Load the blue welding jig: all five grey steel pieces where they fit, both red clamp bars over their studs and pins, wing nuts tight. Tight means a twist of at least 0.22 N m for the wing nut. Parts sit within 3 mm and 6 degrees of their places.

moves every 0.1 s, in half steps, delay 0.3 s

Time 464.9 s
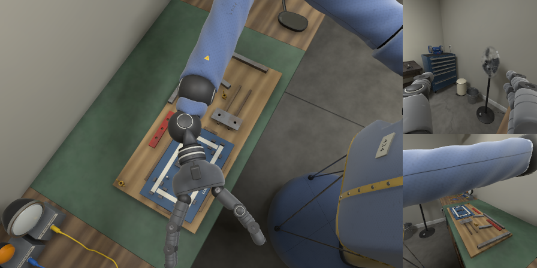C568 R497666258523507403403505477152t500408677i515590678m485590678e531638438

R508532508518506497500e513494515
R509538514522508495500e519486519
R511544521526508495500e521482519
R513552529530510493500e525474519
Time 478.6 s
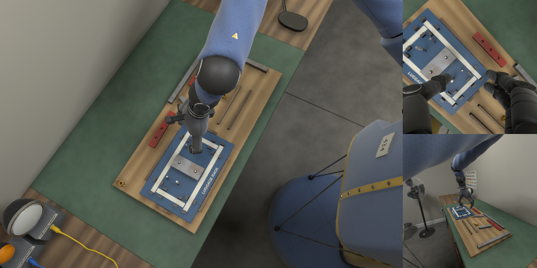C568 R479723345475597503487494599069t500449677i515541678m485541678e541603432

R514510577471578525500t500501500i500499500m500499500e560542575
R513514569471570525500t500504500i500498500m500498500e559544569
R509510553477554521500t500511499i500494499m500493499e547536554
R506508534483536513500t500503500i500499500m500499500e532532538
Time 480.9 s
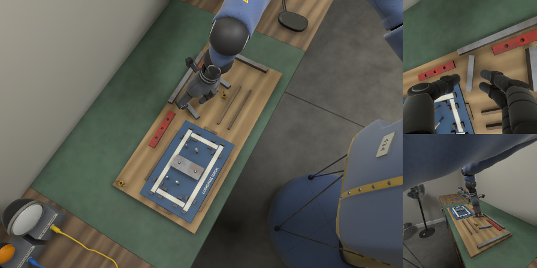C568 R480729374472596505578520560040t500469676i515531677m485531678e558617457

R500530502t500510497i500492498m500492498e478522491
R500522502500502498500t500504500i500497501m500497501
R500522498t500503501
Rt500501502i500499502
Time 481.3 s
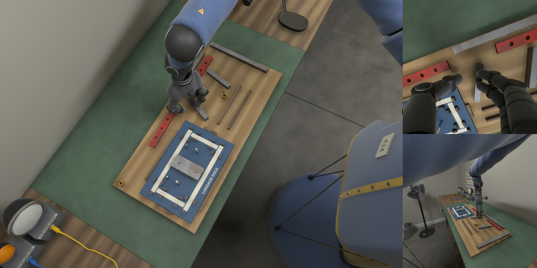C568 R477735374502600502580497560030t500473676i515526677m485526677e547613445

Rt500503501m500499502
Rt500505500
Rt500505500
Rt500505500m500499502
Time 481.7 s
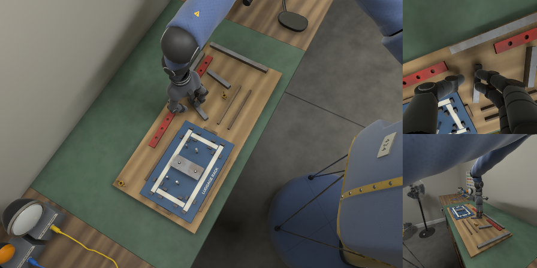C568 R477736374504600503581495559022t500478676i515522676m485522676e545613444

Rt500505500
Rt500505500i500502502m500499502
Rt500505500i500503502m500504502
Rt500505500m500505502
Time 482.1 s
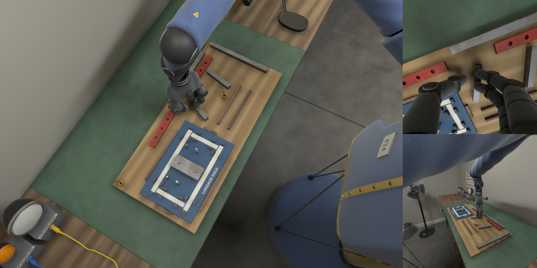C568 R477736374504600504581494559016t500483677i515523676m485521676e545613443

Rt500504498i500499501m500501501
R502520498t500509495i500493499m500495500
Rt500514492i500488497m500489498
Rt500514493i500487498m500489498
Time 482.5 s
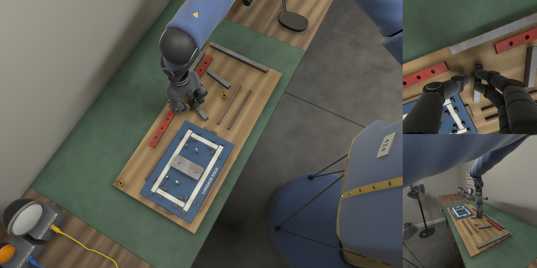C568 R477736374504600503581495559010t500489677i515524676m485520676e545613443

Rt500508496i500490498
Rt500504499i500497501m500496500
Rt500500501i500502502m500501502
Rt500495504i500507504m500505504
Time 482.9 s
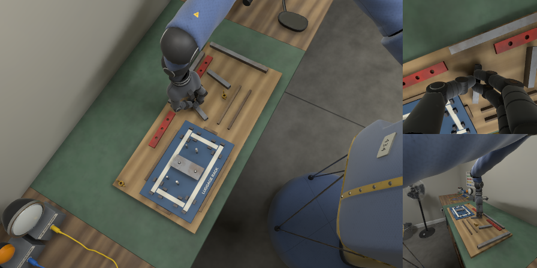C568 R477736374504600503581495559000t500501671i515517674m485515674e545614443

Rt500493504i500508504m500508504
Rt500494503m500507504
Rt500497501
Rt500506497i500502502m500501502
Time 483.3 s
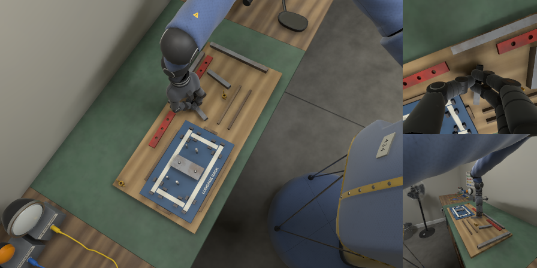C568 R476737374503600503581496559000t500500672i515512673m485511674e545614444

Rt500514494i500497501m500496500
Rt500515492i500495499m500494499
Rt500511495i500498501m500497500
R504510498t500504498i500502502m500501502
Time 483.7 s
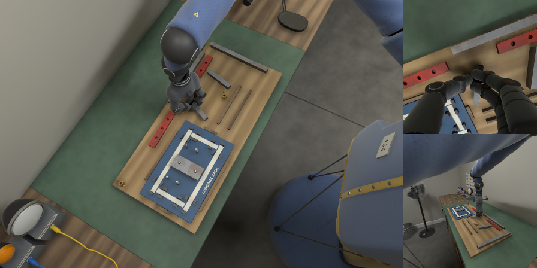C568 R476737374503600503581496559000t500495675i515512674m485511674e545614444

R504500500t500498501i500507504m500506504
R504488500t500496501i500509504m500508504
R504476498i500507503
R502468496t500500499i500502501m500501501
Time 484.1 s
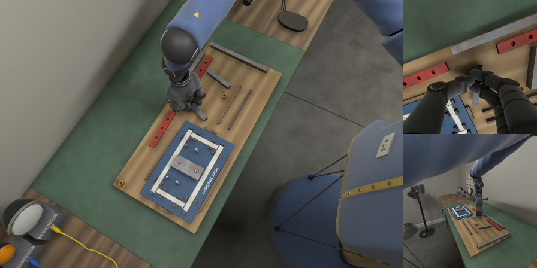C568 R476737374503600503581496559000t500498674i515510673m485509674e546614444

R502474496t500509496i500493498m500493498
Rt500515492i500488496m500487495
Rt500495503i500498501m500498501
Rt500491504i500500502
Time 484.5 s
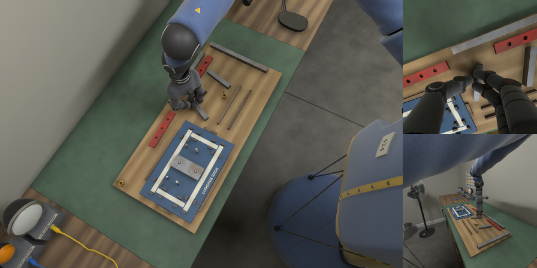C568 R477733374503600502581496559000t500495675i515517677m485515677e547612445

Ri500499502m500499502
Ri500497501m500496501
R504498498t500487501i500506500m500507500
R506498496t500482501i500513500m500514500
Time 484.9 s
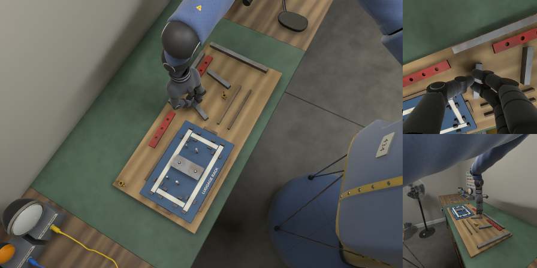C568 R477732374503600502581497559000t500496675i515513677m485512677e548611445

R510498497t500485500
R512498497
R512500497
R510500495
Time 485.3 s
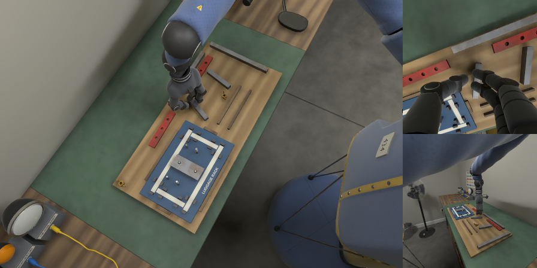C568 R477732374503600502581497559012t500482677i515517678m485516678e548611445

R510500495
R512498497500498500500
R516506497
R524522495
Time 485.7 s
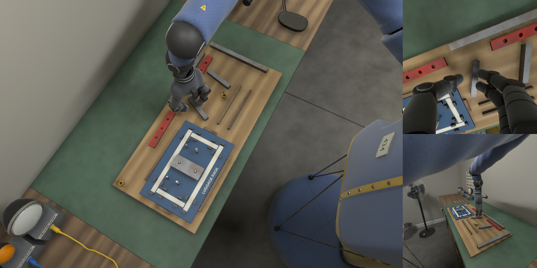C568 R479732374502600502581497559027t500474677i515524678m485524678e549612446

R524530495
R514526497
R504514496
hold
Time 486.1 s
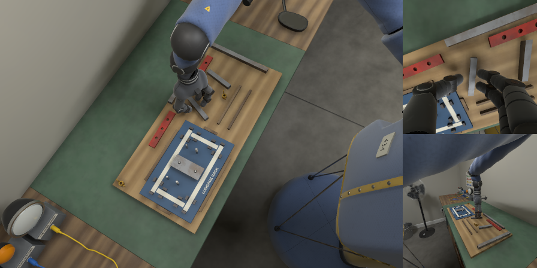C568 R482733373502600502580497560027t500474677i515525678m485524678e549613447

R500500498
Rt500504500i500496500m500495500
Rt500505500i500495500m500494500
Rt500505500i500495500m500494500
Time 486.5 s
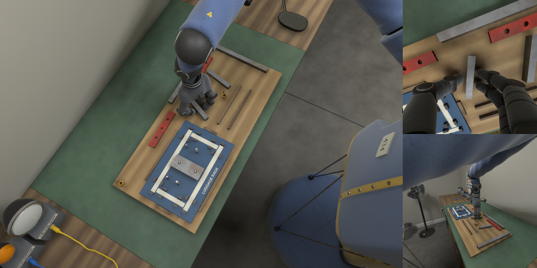C568 R484738373502600502580497560027t500474677i515525678m485524678e549615448

Rt500505500i500495500m500494500
Rt500505500i500495500m500494500
Rt500505500i500495500m500494499
Rt500501500i500499500m500498499
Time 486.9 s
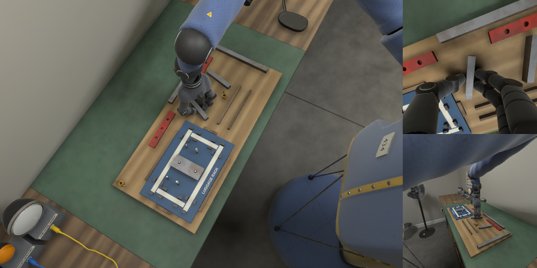C568 R484739373502600502580497560018t500479676i515520678m485519679e549615448

Rt500507497i500495498m500493497
Rt500515493i500489495m500488495
Rt500520491i500485494m500484493
R502494498
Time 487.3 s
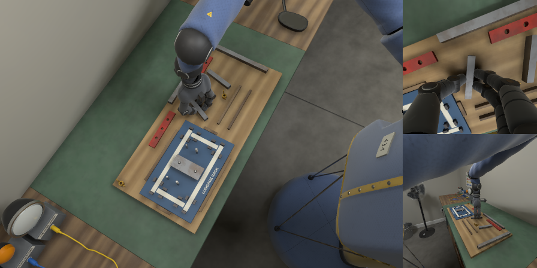C568 R484738373502600502580497560013t500481677i515517679m485516679e549615448

R502484498m500484494e504490496
R502474496
R502466496
R500464498
